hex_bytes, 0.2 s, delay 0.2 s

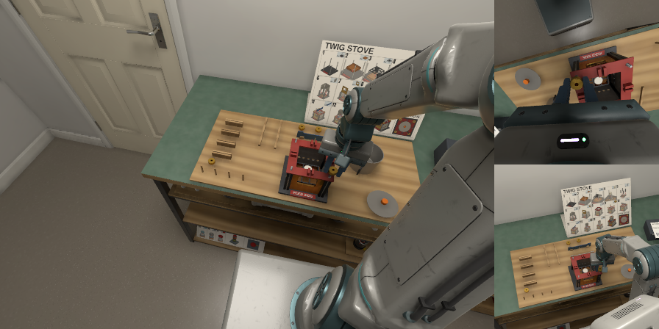R 235 546 372, 0 100 0, -92 0 39, 24. Camera 710, 0 81 58, 100 0 0

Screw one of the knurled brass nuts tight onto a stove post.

7F7806856800800800E00
